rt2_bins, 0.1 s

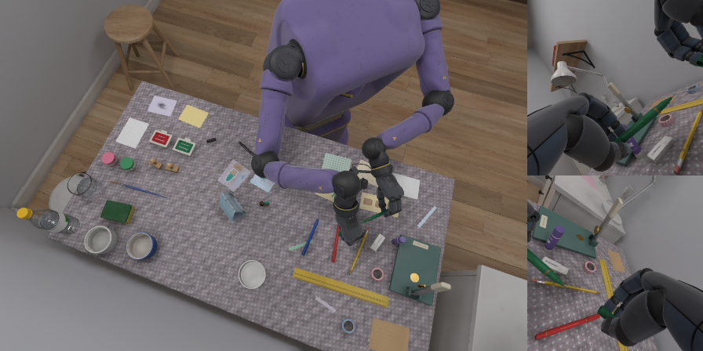R 654 -299 136, 0 -15 -99, 100 0 0, 6, tips 17 29 106, 26 50 106, 7 50 106. L 649 -132 100, 58 -14 -80, -81 -8 -58, 5, tips 17 -29 105, 26 -50 107, 7 -50 107. Camera 672 -563 1008, -31 13 -94, 42 91 -1

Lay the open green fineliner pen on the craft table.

0 127 110 128 130 126 128 255 128 128 128 128 128 128 128 128 128 127 125 126 133 133 117 255 128 128 128 128 128 128 128 128 128
